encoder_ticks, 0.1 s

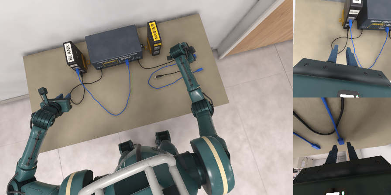R joints 34 17 -17 66 -14 -95 85, 549 -407 33, 8 -59 -80, 99 15 -1, 31. L joints 19 59 -19 125 51 -79 28, 461 290 187, 54 -12 -83, -22 -98 0, 26. Torso joints 447. Base. Camera 216 -47 1054, 16 -4 -99, -26 -97 -1
2437,2244,1856,2799,1894,972,3018,31,2263,2718,1837,3472,2629,1148,2366,26,447,0,0,2048

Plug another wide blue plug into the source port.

2433,2246,1858,2794,1895,981,3020,31,2263,2718,1837,3472,2629,1148,2366,26,447,0,0,2048
